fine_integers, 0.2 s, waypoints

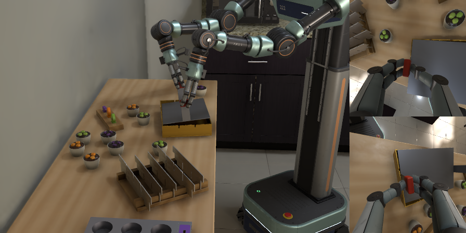R 641 -67 114, -10 48 -87, 47 79 39, 7, tips 0 -11 144, 12 13 146, -12 13 146. L 731 144 133, 38 10 -92, -35 -90 -24, 6, tips 0 11 145, 12 -12 146, -12 -12 146. Base. Camera 1412 1411 756, -41 -81 -43, -89 46 -2
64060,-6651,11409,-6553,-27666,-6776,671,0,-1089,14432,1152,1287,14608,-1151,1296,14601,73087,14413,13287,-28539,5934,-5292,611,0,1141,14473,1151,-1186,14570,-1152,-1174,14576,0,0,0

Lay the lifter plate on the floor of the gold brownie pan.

63798,-6107,10774,-6658,-28785,-5477,0,0,1515,12926,1152,-1199,13321,-1152,-1186,13317,72582,15215,10796,-29010,5807,-6058,0,0,-1674,12865,1151,1095,13485,-1152,1212,13289,-16,-41,5
